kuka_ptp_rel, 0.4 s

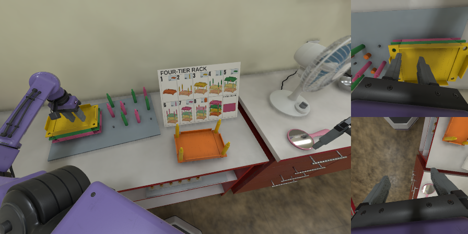R joints 154 56 50 117 89 112 -133, 400 -234 372, 0 0 -100, 56 83 0, 94. L joints 137 122 57 100 -68 -123 55, 309 632 140, 5 1 -100, -49 87 -2, 38. Torso joints 831. Base. Head 27 51. Camera 118 34 691, 56 28 -78, 45 -89 0

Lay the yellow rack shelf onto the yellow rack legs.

R: PTP_REL {A1 -0.06, A2 0.01, A3 -0.02, A4 0.01, A5 -0.01, A6 -0.07, A7 0.03}
L: PTP_REL {A1 4.06, A2 -3.74, A3 0.27, A4 -19.55, A5 -4.25, A6 1.66, A7 -10.09}
